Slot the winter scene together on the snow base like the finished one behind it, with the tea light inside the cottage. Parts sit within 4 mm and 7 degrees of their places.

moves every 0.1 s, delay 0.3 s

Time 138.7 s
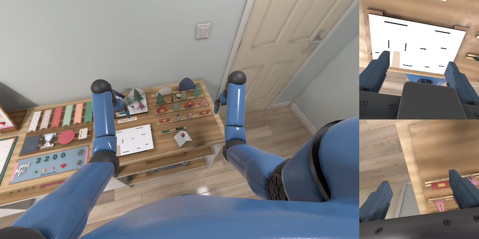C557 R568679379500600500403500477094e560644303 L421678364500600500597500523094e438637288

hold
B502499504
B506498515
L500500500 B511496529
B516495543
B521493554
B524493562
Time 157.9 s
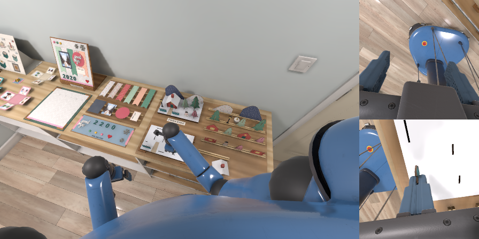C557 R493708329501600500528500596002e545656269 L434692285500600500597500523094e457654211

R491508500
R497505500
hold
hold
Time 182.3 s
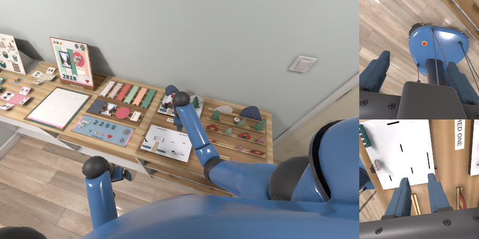C557 R509687356500600500528500596030e541651287 L434692285500600500597500523094e457654211

R550502513
R550502513
R551502513
R551503514
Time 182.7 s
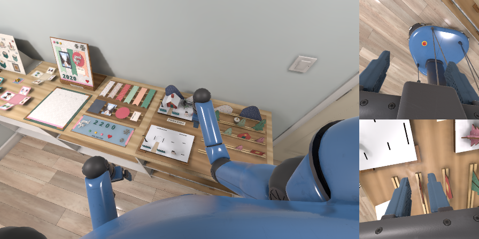C557 R531688361500600500528500596030e548652287 L434692285500600500597500523094e457654211

R550503514
R550503514
R550503514
R550503515
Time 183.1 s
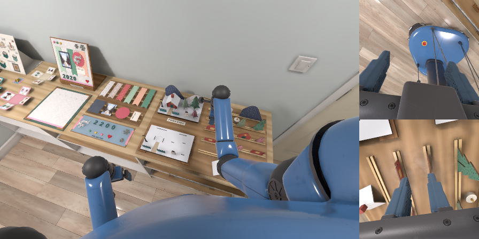C557 R554689368500600499528501596030e555650291 L434692285500600500597500523094e457654211

R550504514
R549504514
R547505513
R543505511
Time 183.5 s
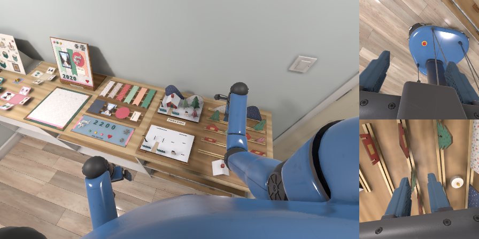C557 R576691374500600499528501596030e562647297 L434692285500600500597500523094e457654211

R536506509
R528506507
R518507504
R510506502
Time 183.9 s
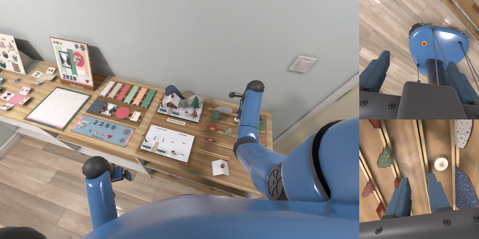C557 R597693380500600499528501596030e571642305 L434692285500600500597500523094e457654211

R504504501
hold
hold
hold
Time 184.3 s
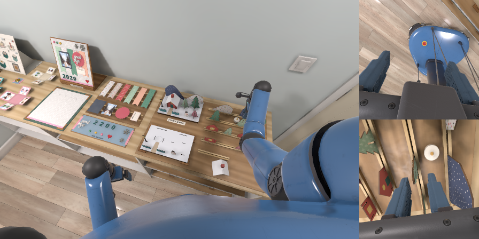C557 R605696382500600499528501596030e576638308 L434692285500600500597500523094e457654211

R500504494500501501500
R499510488501501501500
R499518490
R500523496
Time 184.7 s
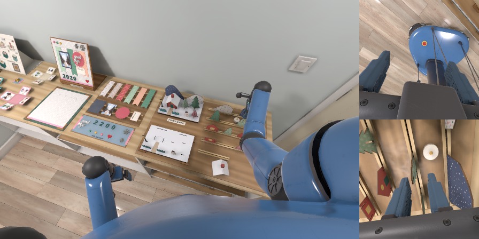C557 R606697382500600500528500596030e576638308 L434692285500600500597500523094e457654211

R500521500
R500515501
R500507501
hold
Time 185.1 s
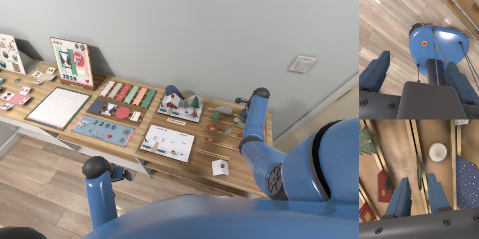C557 R606705379499600500529500596030e575640305 L434692285500600500597500523094e457654211

hold
R500500499500500500470
hold
R500500500
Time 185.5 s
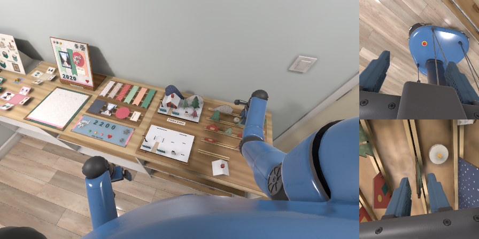C557 R606708379500600500529500596030e575640305 L434692285500600500597500523094e457654211

hold
hold
hold
hold
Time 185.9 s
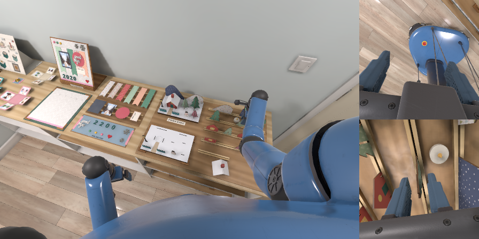C557 R606708379499600500529500596023e575640305 L434692285500600500597500523094e457654211

hold
hold
hold
R500488500
R498476499
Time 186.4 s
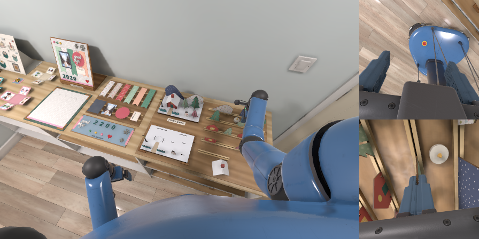C557 R606708379499600500529500596003e575640306 L434692285500600500597500523094e457654211

R490468497
R481466494
R469469491
R459475488
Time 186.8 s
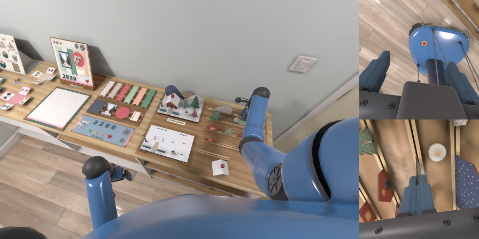C557 R605701379500600501529500596003e575641305 L434692285500600500597500523094e457654211

R453482486
R450488485
R448493485
R448497485
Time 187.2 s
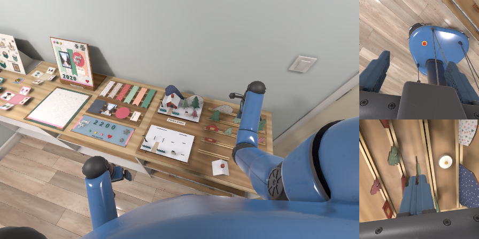C557 R590689374500600501529499596003e569645300 L434692285500600500597500523094e457654211

R448500485
R448503485
R449505486
R449506486
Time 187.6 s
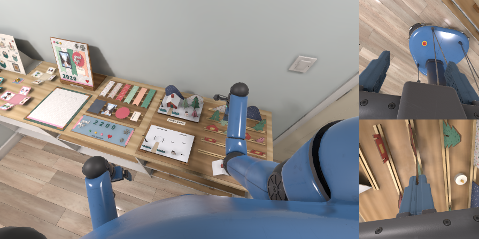C557 R568686368500600501529499596003e560650292 L434692285500600500597500523094e457654211

R449508486
R450509485
R450510485
R450511486
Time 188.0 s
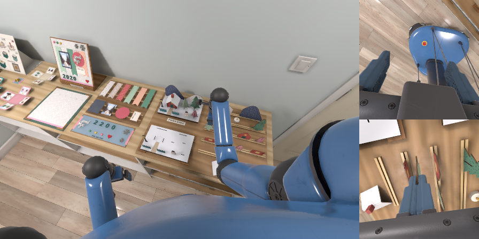C557 R545688361500600501529499596003e553652286 L434692285500600500597500523094e457654211

R450513486
R451513486
R453512487
R456511488
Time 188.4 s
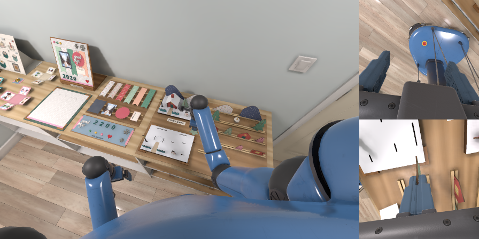C557 R523693355500600501529499596003e548653281 L434692285500600500597500523094e457654211

R464510490
R472509492
R481507495
R488504497
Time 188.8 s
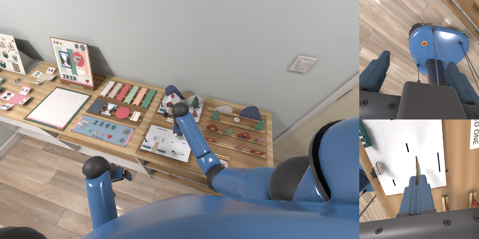C557 R503698349500600500529500596003e543653280 L434692285500600500597500523094e457654211

R494501498
hold
hold
R501500500
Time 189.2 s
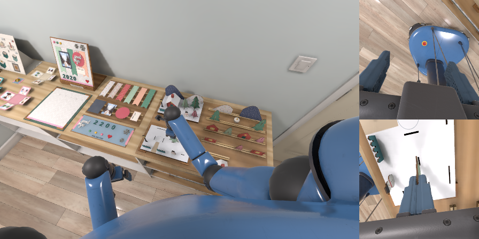C557 R496701347499600501529500596003e540653280 L434692285500600500597500523094e457654211

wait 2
R498504502500499502500
R497507503500499503500
R497506502
R498505501501500501500
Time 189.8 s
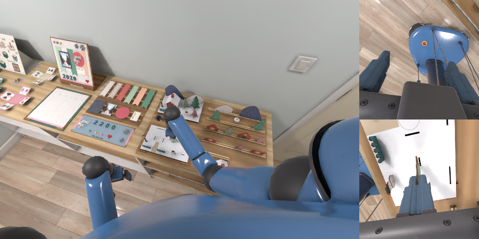C557 R496701346499600501529500596003e540653280 L434692285500600500597500523094e457654211

R499503501
R501502501
R501502503
R501502504500500500500
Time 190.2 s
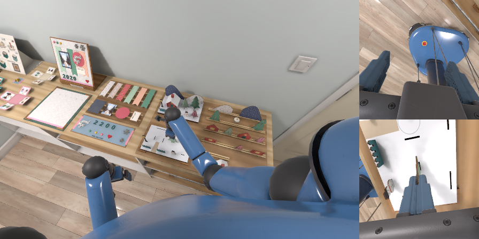C557 R494704347496600501528500596003e540653280 L434692285500600500597500523094e457654211

R501502504
hold
R500503501501500499500
R498505499501500497500
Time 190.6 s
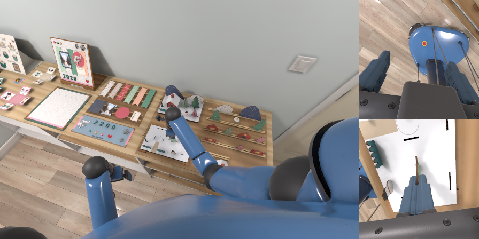C557 R495704348496600500528501596003e540652281 L434692285500600500597500523094e457654212

R498507499501500497500
R499506500500500498500
R500503500
hold
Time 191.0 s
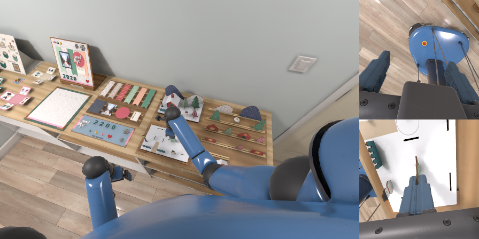C557 R494705348498600500528501596003e539652282 L434692285500600500597500523094e457654212

hold
R500501500500500500515
hold
hold
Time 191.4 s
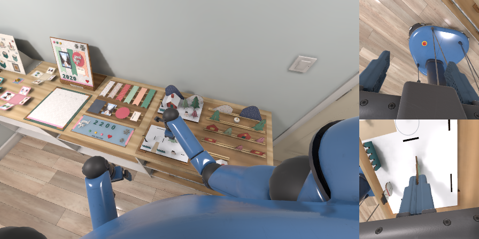C557 R494707348499600500528500596003e539652282 L434692285500600500597500523094e457654211

hold
hold
hold
R500493500
R501482500
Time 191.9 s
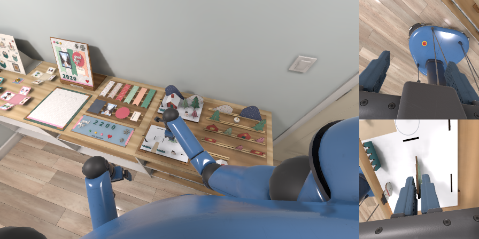C557 R494707348499600500528500596018e539652282 L434692285500600500597500523094e457654211

R503473500500499500500
R507468500500496499500
R517469502500493499500
R530475505499490499500
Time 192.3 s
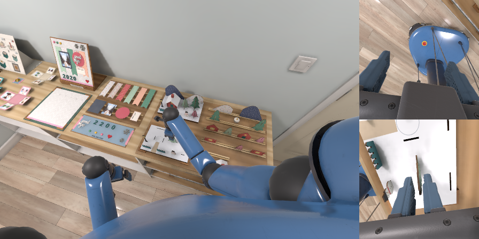C557 R494703348499600500528500596018e539652282 L434692285500600500597500523094e457654211

R542484507499487499540
R548492510500485498500
R551498512500484498500
R551502515500483498500
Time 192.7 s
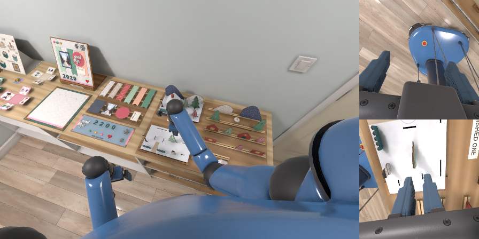C557 R502691349500600500519500598018e541652283 L434692285500600500597500523094e457654211

R549506516500482497500
R548508517500482497500
R547509519501482497500
R547510520501482497500
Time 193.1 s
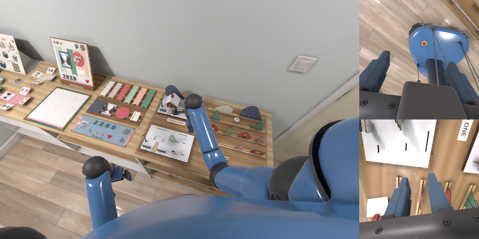C557 R523689355502600500494500600038e546653282 L434692285500600500597500523094e457654211

R546511520501482498500
R545512521501482498500
R544513521502482498500
R544512522502482498500
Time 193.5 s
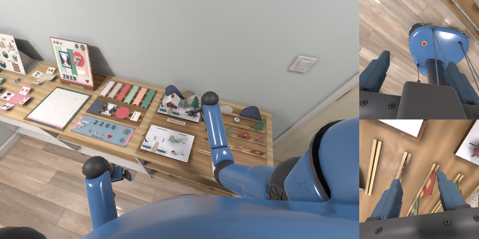C557 R544693363506600502467500595058e551652285 L434692285500600500597500523094e457654211

R544512523502482498500
R544513524502483498500
R545513524502483498500
R545513524502483498500
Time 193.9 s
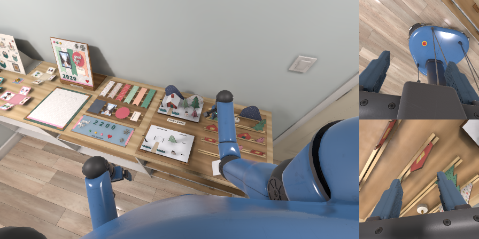C557 R564699372507600505443500582058e556651290 L434692285500600500597500523094e457654211

R543513523502484498500
R541512521502485499500
R536511519502487499500
R529510515502490499500
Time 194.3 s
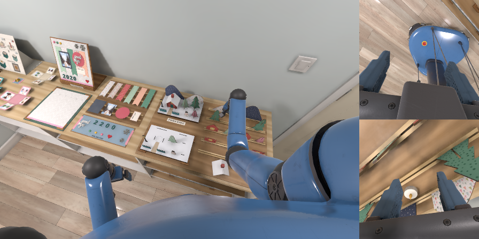C557 R584704383508599509424500565058e564646299 L434692285500600500597500523094e457654211

R520509510501493499500
R511508506501496499500
R505505503501498499500
R502502500500499500500
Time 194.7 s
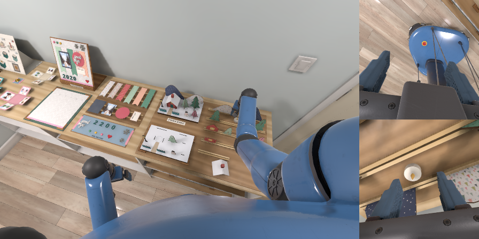C557 R600710391507599513413500549058e572639308 L434692285500600500597500523094e457654211

R500500500
hold
hold
R501512499501500500500
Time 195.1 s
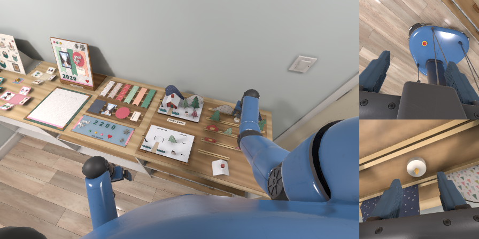C557 R603712392507599513411500545058e574637311 L434692285500600500597500523094e457654211

R501523497
R501524497
R500519500
R500514500
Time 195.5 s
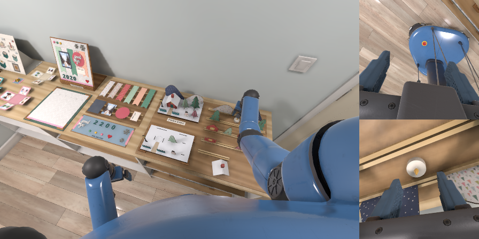C557 R603715392507599514410500545058e574637311 L434692285500600500597500523094e457654211

R500509500
R500505500
hold
hold
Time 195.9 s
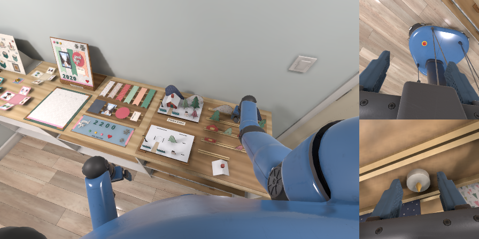C557 R603724392507599514410500545058e575634314 L434692285500600500597500523094e457654211

R500499500500500499476
hold
hold
hold
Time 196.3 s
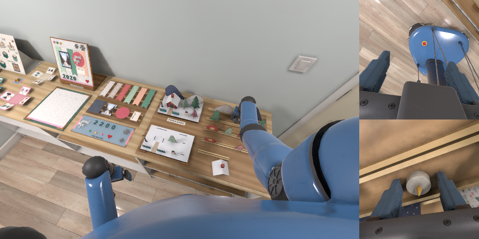C557 R603725392507599514410500545058e576633315 L434692285500600500597500523094e457654211

R500500499
hold
hold
R500500500500500500497
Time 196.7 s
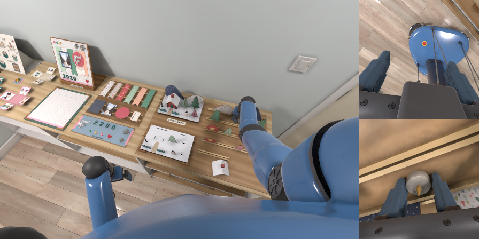C557 R603725392507599514410500545037e575633315 L434692285500600500597500523094e457654211

hold
hold
R499489500500501500500
R496477498500503500500
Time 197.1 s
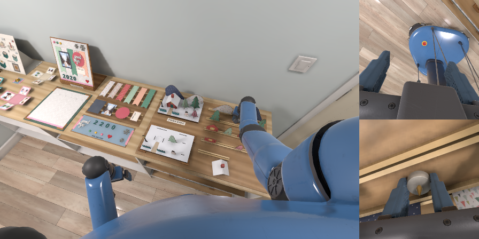C557 R603725392507599514410500545036e575633315 L434692285500600500597500523094e457654211

R486469493500506500500
R477465488500509500500
R468466485500511500500
R460469484500513500500
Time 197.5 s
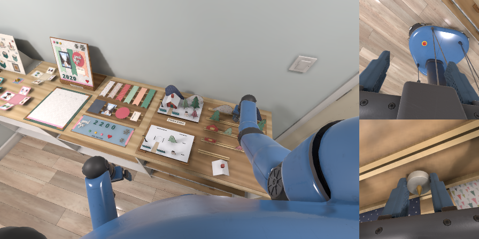C557 R603720391508599514411500546036e574636311 L434692285500600500597500523094e457654211

R456474484500514500500
R453478485500514501500
R451482486499515501500
R449485487499515500500
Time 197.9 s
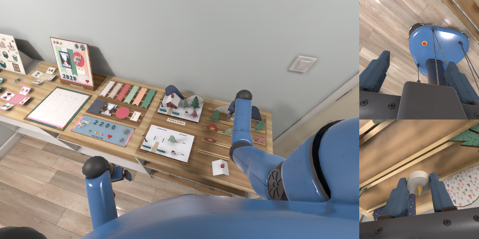C557 R590705386510599513420500560036e565645300 L434692285500600500597500523094e457654211

R448488488500515500500
R448491488500515500500
R448493489499516501500
R447495490499516501500
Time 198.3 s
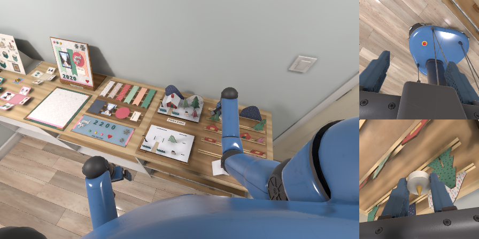C557 R568697379513599511435500576036e557649294 L434692285500600500597500523094e457654211

R447498490500515500500
R447501490500515500500
R447503490500516501500
R447504490500516501500
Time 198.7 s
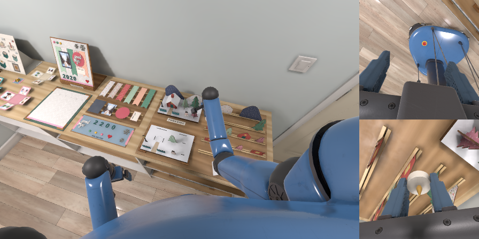C557 R545694374515599507455500589036e549650292 L434692285500600500597500523094e457654211

R449506490500515500500
R449509489500515500500
R449511488500515501500
R449513488500515501500
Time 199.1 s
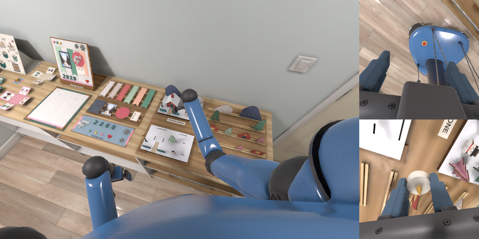C557 R522695370516599504477500597036e541648293 L434692285500600500597500523094e457654211

R450515487500515501500
R452517485500514501500
R455518484500513500500
R459519485500512500500
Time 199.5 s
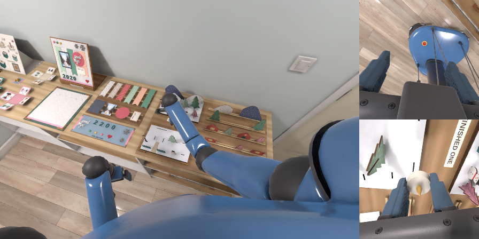C557 R499700364517599500500500600036e531645296 L434692285500600500597500523094e457654211

R467519487500510501500
R475517488500507501500
R484514492500505501500
R492510495500503501500
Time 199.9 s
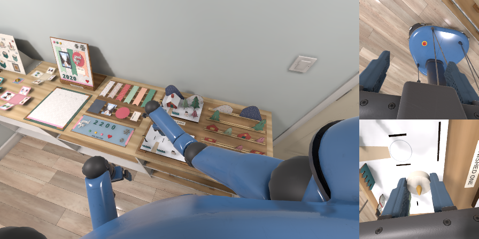C557 R479708358517599497520500598036e520639299 L434692285500600500597500523094e457654211

R497505498
hold
R500500500
hold
